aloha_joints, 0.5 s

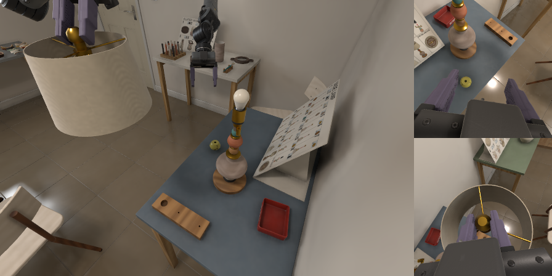R joints 18 36 -10 103 18 -88 39, 585 -493 1343, 48 -54 -69, -74 -67 1, 26. L joints 34 17 -73 77 -16 -28 47, 512 -76 1071, 46 -53 -71, -75 -66 0, 80. Torso joints 774. Base. Camera 975 -621 1428, -46 57 -68, 77 64 0
[0.591, 0.300, -1.267, 1.337, -0.273, -0.486, 0.824, 0.85, 0.306, 0.633, -0.176, 1.803, 0.317, -1.541, 0.679, 0.28, 0.774, 0.000, 0.000, 0.000]

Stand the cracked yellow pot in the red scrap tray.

[0.591, 0.300, -1.268, 1.337, -0.272, -0.486, 0.824, 0.85, 0.280, 0.654, -0.160, 1.826, 0.333, -1.561, 0.689, 0.16, 0.774, -0.003, -0.009, 0.028]
